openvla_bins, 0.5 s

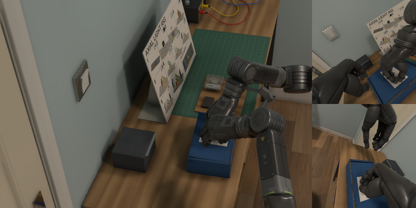R 219 104 1647, 11 79 60, -74 47 -48, 2, tips 15 37 124, 21 55 126, 4 54 124, -13 56 121, -28 59 109. L 178 101 1522, -12 55 83, 90 41 -15, 15, tips 15 -32 124, 21 -62 126, 4 -62 125, -12 -62 121, -28 -64 109. Base. Camera 1257, -5 -75 -66

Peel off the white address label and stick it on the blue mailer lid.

128 121 124 128 129 129 81 128 114 128 128 140 128 128 141 129 128 140 128 128 138 128 128 128 128 128 128 128 104 128 139 128 128 116 128 128 117 128 128 119 128 128 118 128 128 128 128
